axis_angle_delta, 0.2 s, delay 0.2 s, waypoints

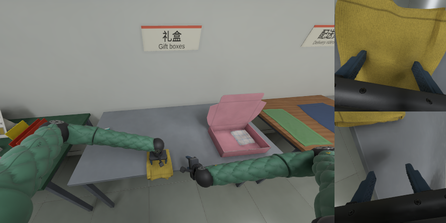R 505 -178 87, 70 13 -70, 70 5 71, 60. L 556 21 23, 0 0 -100, -1 100 0, 91. Base. Camera 148 -10 820, 78 -6 -62, -8 -100 0

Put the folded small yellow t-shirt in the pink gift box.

right position: -4.8 3.7 -2.5; rotation: 0.06 -1.00 0.02 15.6; gripper: 6.8
left position: 0.0 0.0 -0.2; rotation: 0.91 0.25 -0.34 0.2
base: 0.0 0.0 0.0
